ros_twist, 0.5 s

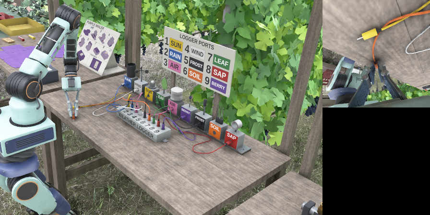R 318 160 24, -26 -51 -82, 88 -47 0, 11. Base. Camera -453 -1362 922, 60 66 -45, 76 -65 5

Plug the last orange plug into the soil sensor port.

twist: {linear: {x: 0.006, y: -0.009, z: 0.108}, angular: {x: 0.03, y: -0.07, z: -0.26}}
gripper: {position: 0.000}
cmd_vel: {linear: {x: 0.000, y: 0.000}, angular: {z: 0.000}}
